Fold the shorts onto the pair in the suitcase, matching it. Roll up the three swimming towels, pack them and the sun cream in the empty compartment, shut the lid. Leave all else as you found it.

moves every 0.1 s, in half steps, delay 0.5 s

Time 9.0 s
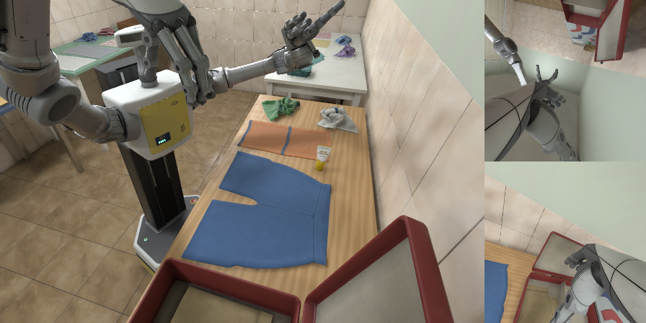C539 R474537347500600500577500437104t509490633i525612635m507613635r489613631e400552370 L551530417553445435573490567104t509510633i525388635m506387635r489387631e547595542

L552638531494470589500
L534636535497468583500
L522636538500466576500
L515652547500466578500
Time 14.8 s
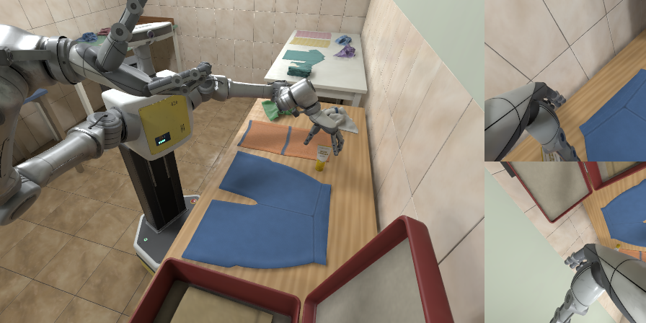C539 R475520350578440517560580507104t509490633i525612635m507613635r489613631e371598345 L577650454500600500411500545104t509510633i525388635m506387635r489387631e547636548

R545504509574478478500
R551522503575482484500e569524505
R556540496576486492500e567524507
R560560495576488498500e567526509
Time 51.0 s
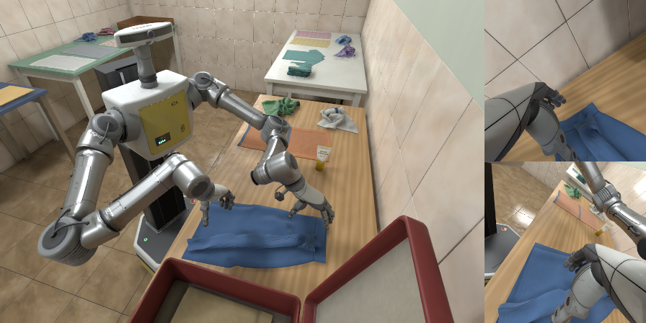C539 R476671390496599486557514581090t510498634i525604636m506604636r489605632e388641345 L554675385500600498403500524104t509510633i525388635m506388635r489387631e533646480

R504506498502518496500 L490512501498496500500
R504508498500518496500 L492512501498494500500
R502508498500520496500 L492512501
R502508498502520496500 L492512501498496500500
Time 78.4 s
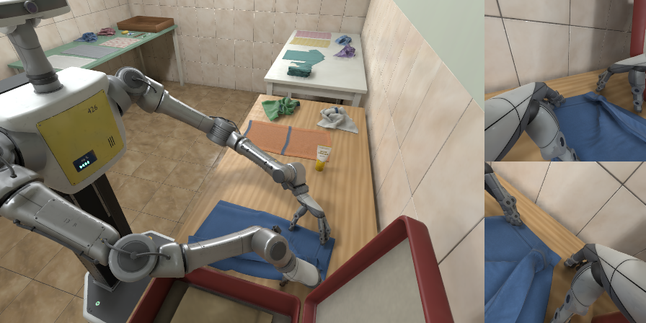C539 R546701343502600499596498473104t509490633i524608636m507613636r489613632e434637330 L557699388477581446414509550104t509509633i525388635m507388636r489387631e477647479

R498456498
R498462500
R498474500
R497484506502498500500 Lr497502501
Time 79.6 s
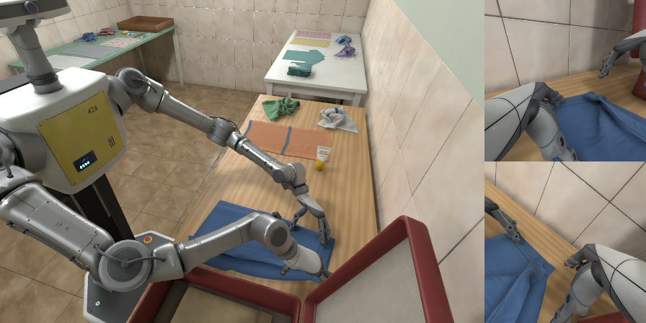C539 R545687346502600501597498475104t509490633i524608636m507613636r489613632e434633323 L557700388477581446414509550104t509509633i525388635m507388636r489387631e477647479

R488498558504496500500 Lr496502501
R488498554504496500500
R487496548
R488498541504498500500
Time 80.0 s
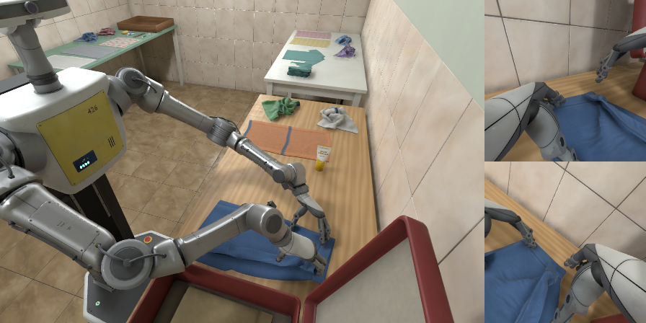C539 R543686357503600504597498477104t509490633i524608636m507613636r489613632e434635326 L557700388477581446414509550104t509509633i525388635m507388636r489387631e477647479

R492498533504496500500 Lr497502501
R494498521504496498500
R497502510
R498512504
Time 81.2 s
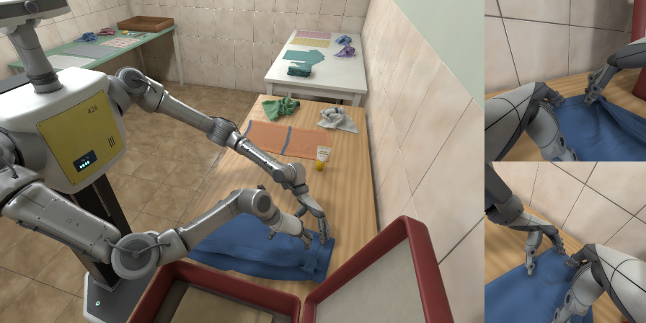C539 R538690378504599510598498481104t509490633i524608636m507613636r489613632e433640333 L557699388477581446414509550104t509509633i525388635m507388636r489387631e477647479

R497502490502504500500
R496500486500508500500
R498498484500510500500 Lr497501501
R496498482500512500500
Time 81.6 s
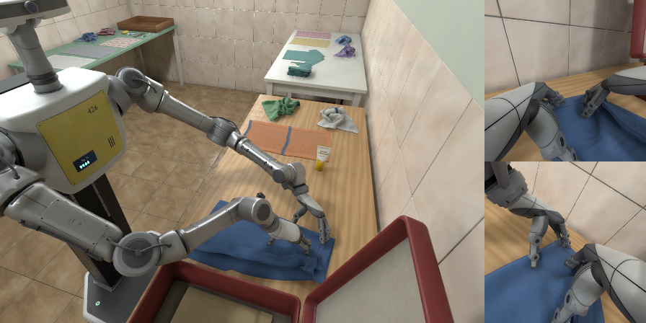C539 R538699378504599510598498481104t509490633i524608636m507613636r489613632e432644336 L557699388477581446414509550104t509509633i525388635m507388636r489387631e477647479

R496500478500514500500
R496500478500516500500
R496500478500516500500
R494500479500516500500 Lr497501500
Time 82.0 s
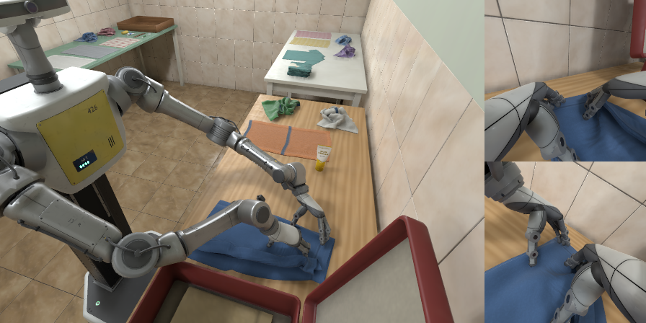C539 R538700377505599510598498478104t509490633i524608636m507613636r489613632e432644336 L557699388477581446414509550104t509509633i525388635m507388636r489387631e477647479

R493500477500516500500
R493500477500516500500
R493500477500514500500
R492500479500512502500
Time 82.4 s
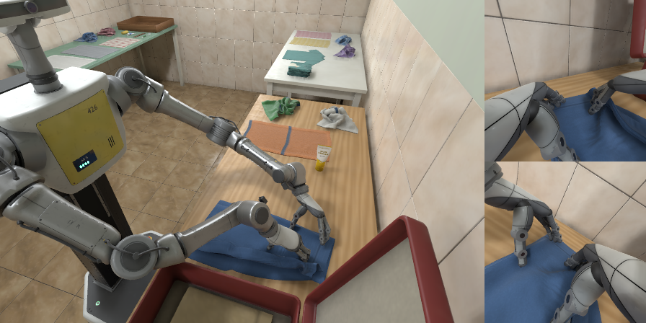C539 R538700373506599510595498468104t509490633i524608636m507613636r489613632e431645335 L557699388477581446414509550104t509509633i525388635m507388636r489387632e477647479

R491500477498508502500r499501500
R491500477498498500500m499500499
R491500477498490500500
R491500475498486500500m499499499
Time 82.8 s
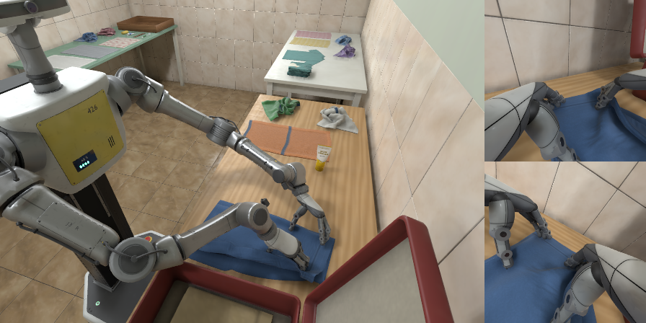C539 R537700368507599509590498456104t509490633i524608636m507613636r489613632e430646335 L557699388477581446414509550104t509509633i525388635m507388636r489387631e477647479

R493500477498484500500r500500499
R493500477498484502500e497488470
R491500477498484502500
R491498475498486500500i500505499m500500501
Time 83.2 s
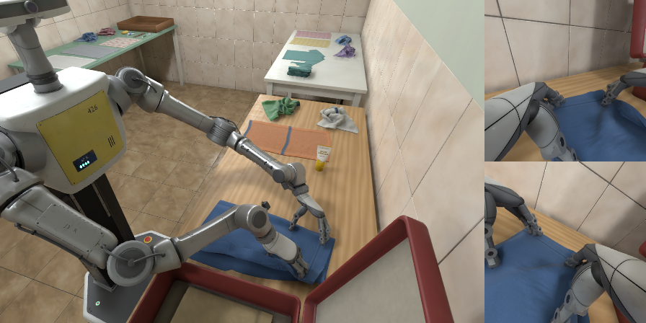C539 R535700364507599508588498452104t509490633i524608636m507613636r489613632e428647332 L557699388477581446414509550104t509509633i525388635m507388636r489387631e477647479

R491500475498486500500i501506498r500500501
R491500477500484500500
R491500475500486502500i500501500m500501500
R494500479498488502500
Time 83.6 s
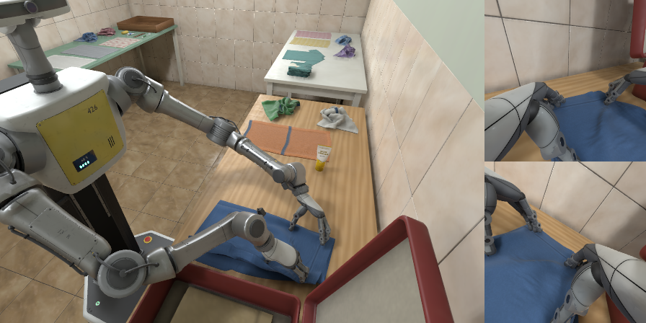C539 R534700358505600507593498463104t509490633i524608636m506612635r489613631e426646326 L557699388477581446414509550104t509509633i525388635m507388636r489387631e477647479

R494500483498488500500
R495498487500492500500
R497498490500496500500
R498500496
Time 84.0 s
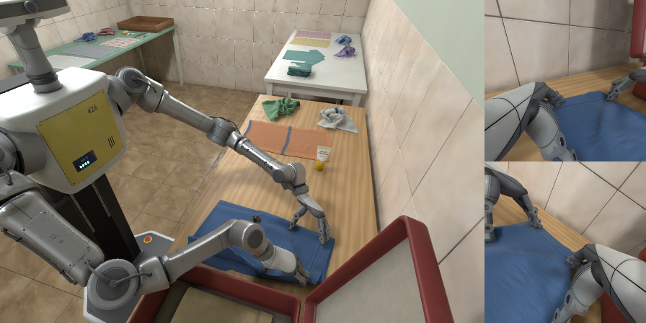C539 R532700353504600506597497475104t509490633i525613635m506612635r489614631e424645319 L557699388477581446414509550104t509509633i525388635m507388636r489387631e477647479

R498500498500498500500
hold
hold
hold
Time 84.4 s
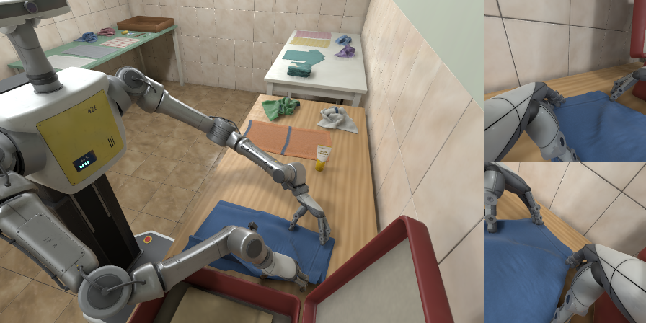C539 R531700349503600505598498483104t509490633i525613635m506613635r489614632e422644315 L557699388477581446414509550104t509509633i525388635m507388636r489387631e477647479

hold
hold
hold
hold
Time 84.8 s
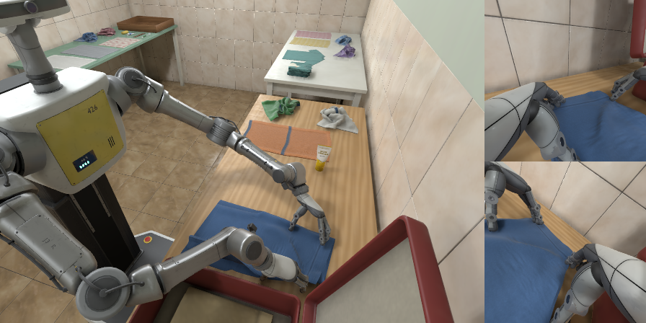C539 R530700348503600505599498484104t509490633i525613635m506613635r489614632e422644314 L557699388477581446414509550104t509509633i525388635m507388636r489387631e477647479

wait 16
Lr498502501
hold
hold
hold
hold
Lr497501500
hold
hold
hold
hold
R500488500 L496498500
R500476500 L496486500
R498462500 L496470500r498502501
R496450498 L496454500t500501501
R496444498 L496450500t499503500r501500500
R496446500e513472489 L496456500t499503500r502499500
R494464503 L490474501502500500500
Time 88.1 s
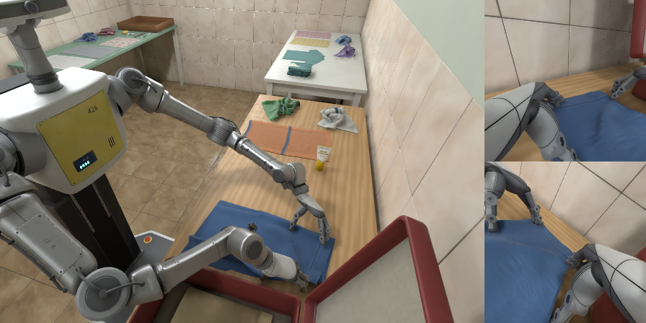C539 R531699348503600505599498484104t509490633i525613635m506613635r489614632e422644314 L557699388476581446414508550103t509507633i525388635m507388636r488387631e477647479

R490482505500502500500 L482490504t500501500
R479492512502504500500 L471498509504502498500
R470494521 L461496512504502498500
R459494531502502500500 L449496516504500498500
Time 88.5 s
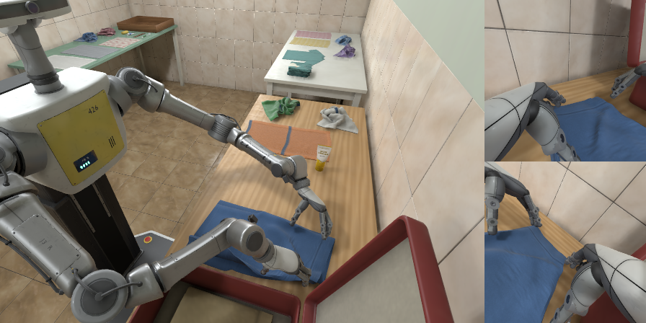C539 R531688348503600505599497484104t509490633i525613635m506613635r489614632e423640311 L557690388477581446414509550104t509508633i525388635m507388636r487388632e477645482

R450494536502504500500 L442496518504500498500
R442496541 L434498521504500500500
R439496545500502502500e486518500 L428498524504502500500
R435498549500504502500e484520502 L424498526504502500500
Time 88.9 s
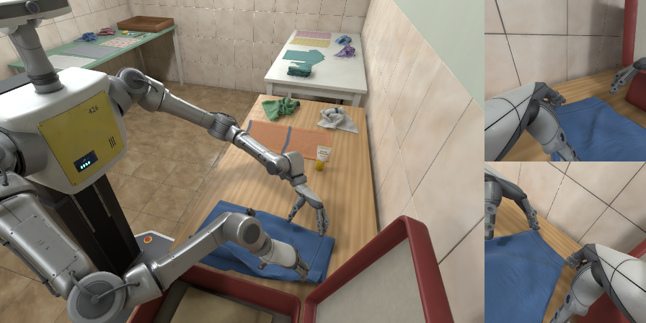C539 R528685350504600506598497482104t509490633i525613635m506613635r489614632e423638309 L553688390477582448414508550104t509510633i525388635m507388636r488387632e476645487

R431496552e483524506 L418500527504502500500
R427498554502502502500e483528510 L416500527504502500500
R427498554502502502500e483528514 L416498527504502500500
R429498554502504500500e486528518 L418498527504502500500
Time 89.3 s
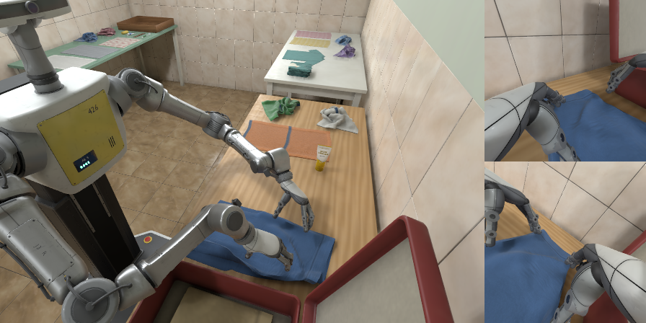C539 R517684359504600507598497480104t509490633i525613635m506613635r489614632e418643308 L540688395479584451414508550104t509510633i525388635m507388636r488387632e470650496

R431498552 L418500527504502500500
R435498549500502502500 L422500525504502500500
R440498545500502502500 L426500524506502499500
R448500540502502502500 L432500522
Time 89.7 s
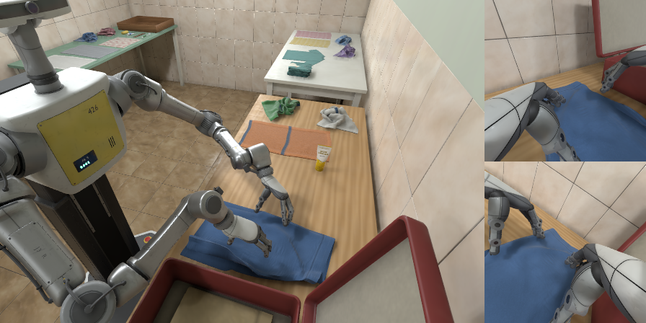C539 R502683370504600508597497477104t509490633i525613635m506613635r489614632e414649309 L523688401480586453414507551104t509510633i525388635m507388636r488387632e460654508

R453500533502504502500e494516519 L440498519504502500500
R465498526 L449498516504502500500
R476500519502502500500 L457500513504500500500
R485506510 L469500509506500497500
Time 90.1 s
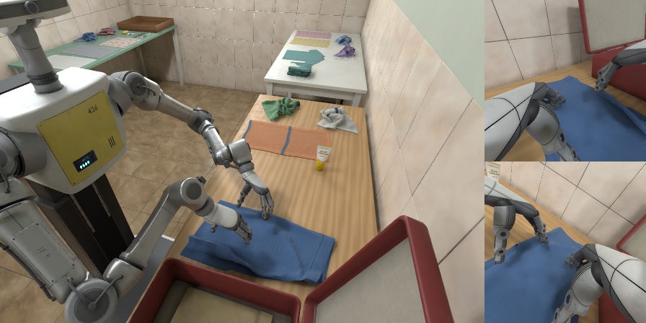C539 R488683382505600508597497475104t509490633i525613635m506613635r489614632e410655313 L506688407481588456415507552104t509510633i525388635m507388636r488387632e449657517

R492514503500502500500 L478502504
R496536500 L488516501502502500500
R498554500 L496530498
R498556498e481512496 L498540498
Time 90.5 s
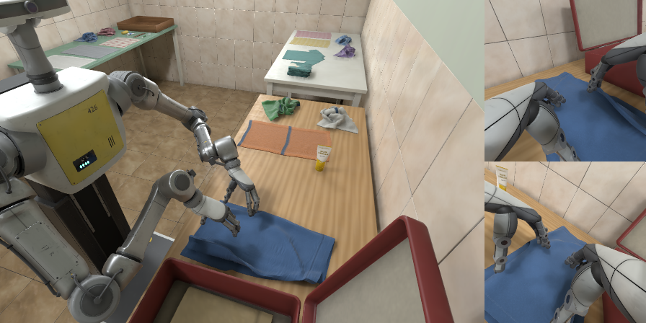C539 R479683388505599509596498473104t509490633i525613635m506613635r489614632e409659317 L494688412481589459415506552104t509510633i525388635m507388636r488387632e441658523

R498552498e485508496 L498544500
R498540498 L498536500
R496528498 L498526498
R496512496500502500500 L498514498
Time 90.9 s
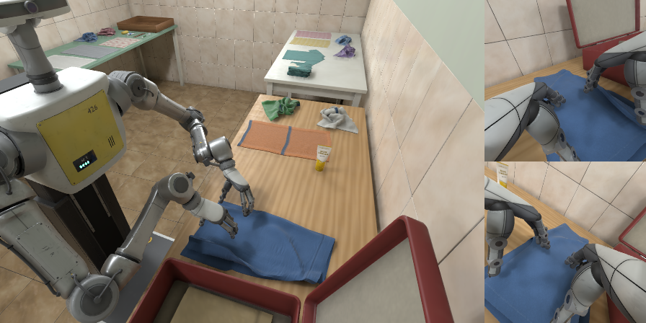C539 R478689390505599510596498471104t509490633i525613635m506613635r489614632e406662319 L490691413482590461415506553104t509510633i525388635m507388636r488387632e437660524

R495502492500506500500
R493498491500510500500
R489498487500512500500 Lr500499499
R486500483498516500500
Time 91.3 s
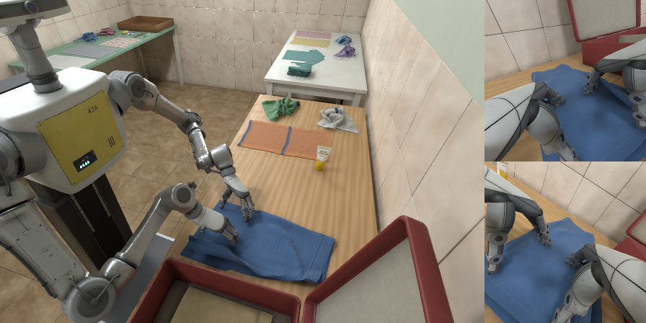C539 R478699390505599510596498472104t509490633i525613635m506613635r489614632e403664318 L490699413482590461415506553104t509510633i525388635m507388636r488387632e434662523

R486500481498518500500
R486498481498518502500
R486498479498520502500
R486500479498520500500
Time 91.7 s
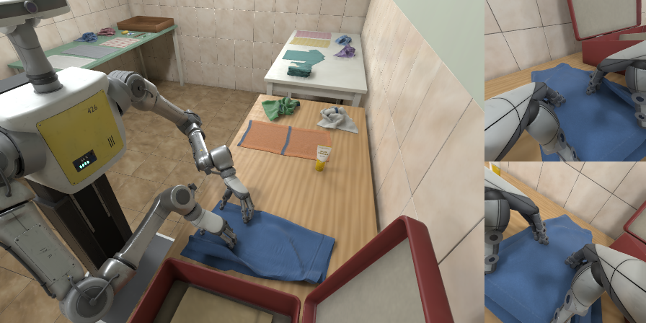C539 R477700388505599509594498466104t509490633i525613635m506613635r489614632e401666319 L490700413482590461415506553104t509510633i525388635m507388636r489387632e434663523

R486500479498518500500e494504505 Lr500500501
R486498479496514502500
R485498477496510502500
R487500477494498503500
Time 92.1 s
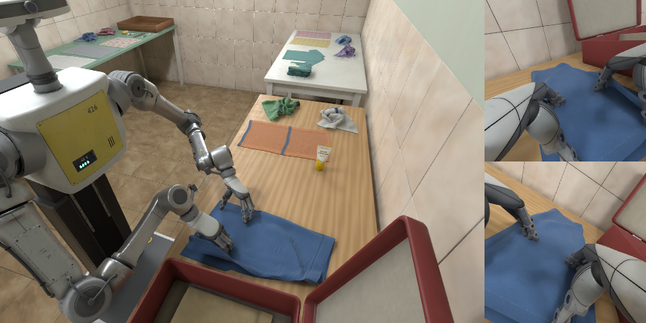C539 R474700384506600508590498456104t509490633i525613635m506613635r489614632e398668321 L490700413482590461415505553104t509510633i525388635m507388636r489387631e434663523

R488500479494486503500
R488500479494482503500
R487500477492482503500
R487500477492482503500
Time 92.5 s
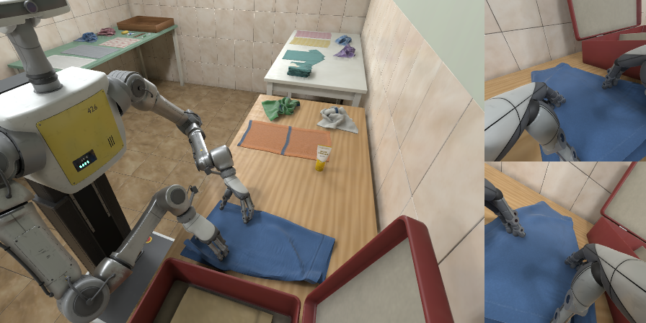C539 R471700379505600505582498443104t509490633i525613635m506613635r489614632e397670322 L490700413482590461415505553104t509510633i525388635m507388636r489387632e434663522

R487498477494482503500
R487498477494482503500e496478460 Lr500500499
R487500477494482503500
R487500477494482503500
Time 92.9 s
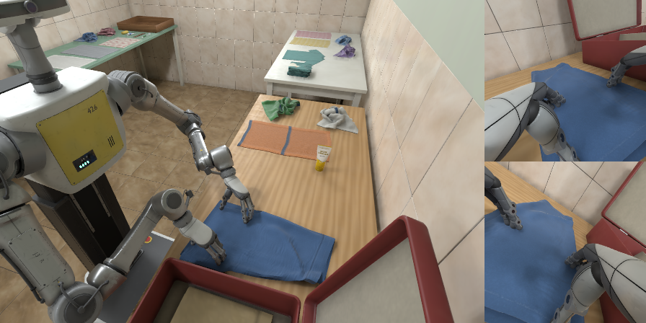C539 R469700374503600501587498451104t509490633i525613635m506613635r489614632e394668316 L490700413482590461415506553104t509510633i525388635m507388636r489387632e434663522

R487500477494484503500
R490500479494486503500 Lr499499500
R490500481494488503500
R493500487496490502500 Lr499500501
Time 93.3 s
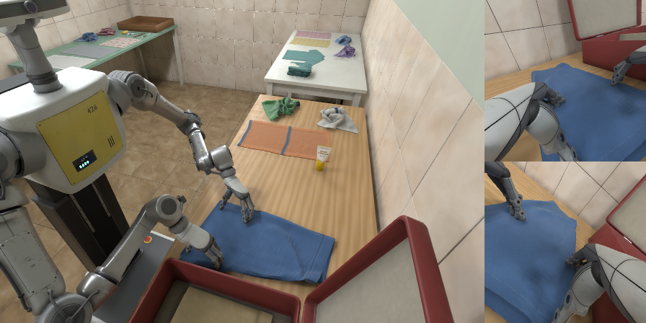C539 R466700369502600496593497464104t509490633i525613635m506613635r489614632e393664309 L490700413482590461415506553104t509510633i525388635m507388636r489387631e434663522

R495500490498492502500
hold
hold
hold
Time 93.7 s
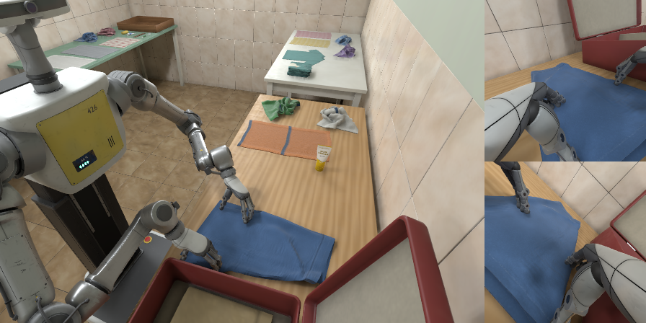C539 R464701365500600492597498474104t509490633i525613635m506613635r489614632e391661302 L490700413482590461415505553104t509510633i525388635m507388636r489387631e434663523

R498490500t501505501i500495501m500496500r500496500 L498494500t501495501i500504501m500503500r500503500
R498482500t501509501i500492501m500493500r500493500 L498486500t501491501i500508501m500507500r500507500e510492503
R498474500t502511500i500490500m500490500r500490500 L498476498t502488501i500510501m500510500r500510500
R498466498t502510500i500490500m500489500r500490500e513486495 L498468498t502489500i500510500m500510500r500511500
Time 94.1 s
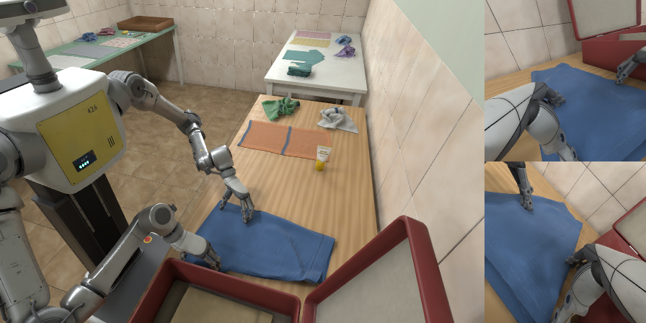C539 R463701363499599490598499480104t509490633i525613635m506613635r489614632e390659299 L490700413482590461415506553104t509510633i525388635m507388636r488387632e434663523

R498466498t502509500i500490500m500489500r500489500e513486495 L498466500t502491500i500509500m500510500r500511500
R500474498500502500500t501505500i500490500m500489500r500489500e512492499 L498470500502500500500t501491500i500509500m500511500r500511500
R508484499502506498500t501505500i500496500m500495500r500496500e510496503 L504482498508498497500t501496500i500502500m500505500r500504500
R516494498504508498500t501504500i500497500m500496500r500496500e509500507 L511490493513496495500t501497500i500502500m500505500r500504500
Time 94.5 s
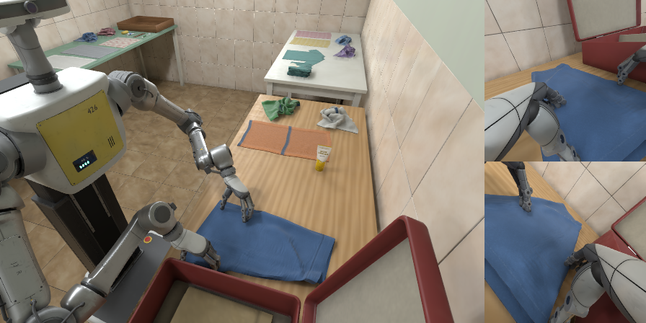C539 R463699363499599490598499480093t510497634i525606636m506608635r489608632e391658299 L490698413482590461415506553094t510503634i524394636m507393636r489392632e435662523

R528498495504510500500t500505500m500499500 L521494488515496492500i500501500
R540498494504510500500t501514499i500492499m500495499 L531496485515496492500
R549498493504510498500t500501500i500501500m501500500 L540498484517496492500
R556498494504510498500i500501500m501500500 L546498481517496492500i500502500
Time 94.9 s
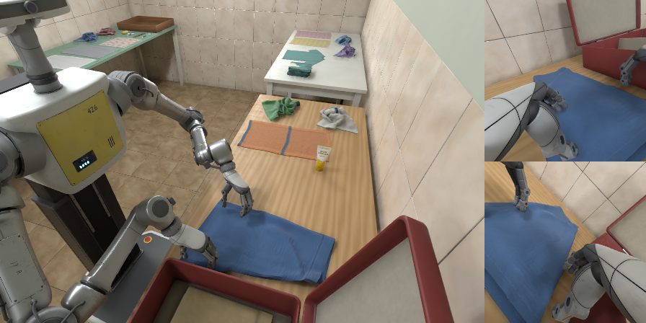C539 R464692363500600490598498479070t511507634i525593636m506594635r489594632e393656298 L490692413483591462415505552069t512491634i524406636m507406636r489406632e437660524

R558498494504510498500e534490514 L550496480515496492500t501486499i500505499m500504499
R559496492504510498500 L550496480515496492500t500499500i500498500m500500499
R555496492504510498500 L546496481517496492500t500502500i501500500m500499500
R549498493504510498500t500499500 L542496481517496492500t499507500
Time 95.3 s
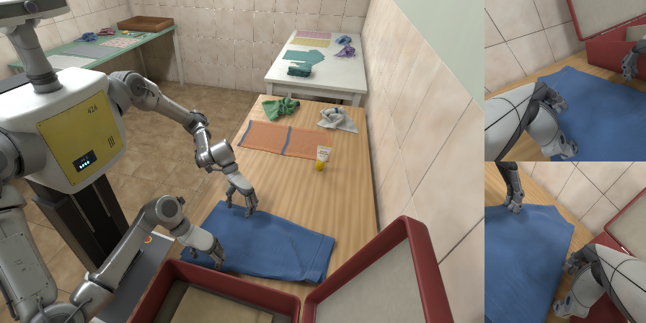C539 R471692362499600493596499472056t513517634i525588635m506590635r489592632e396656300 L497692411488595473414504550066t512490634i524407636m507409636r489408632e443661518

R542498495504510498500 L534496484515496492500
R534498496504508498500 L527496487515496492500
R520500496504508498500 L515502492513496493500
R508506497502506498500 L504508496510496495500
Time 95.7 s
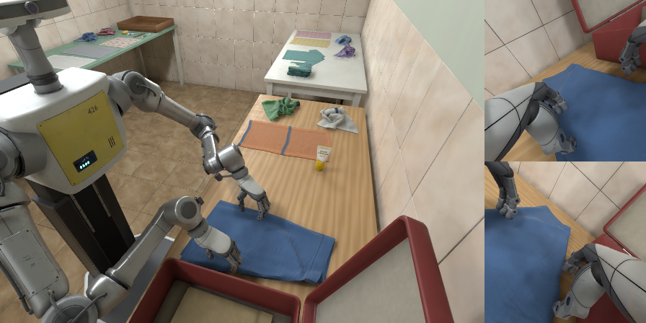C539 R485692361500600496593499464063t512512634i525591636m507591635r489592632e403655304 L508692407494599484412502548058t513484634i524408636m507411635r489408632e453660509

R500516500 L498516498
R498524500500502498500e494504503 L498524500
R498524500 L498524500
R498520500 L498518500
